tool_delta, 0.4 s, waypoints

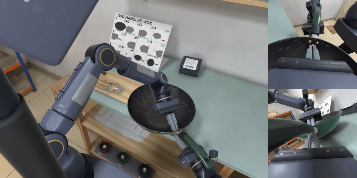R 192 692 460, -44 -7 89, 85 29 44, 7. L 180 678 495, 30 55 -78, -90 -10 -42, 2. Base. Camera 746, 0 67 74, 100 0 0

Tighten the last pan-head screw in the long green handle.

R501499502500500500497 L501499503512500554504 B500500500
